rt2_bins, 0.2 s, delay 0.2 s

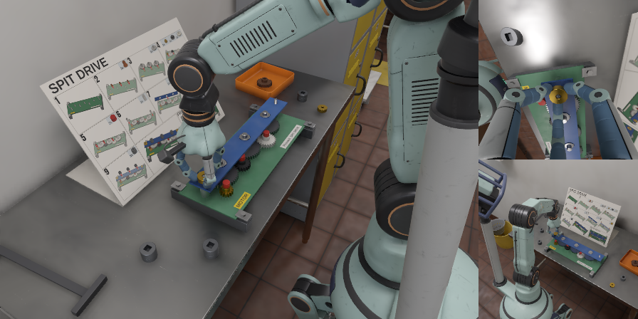R 344 99 953, -1 -1 -100, 77 -64 0, 23, tips 0 -19 146, 17 9 146, -17 9 146. Base. Camera 9 547 1499, 36 -65 -67, -87 -50 1

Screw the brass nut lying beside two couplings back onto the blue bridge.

0 128 128 127 127 127 38 241 128 128 128 128 128 128 128 128 128 128 128 128
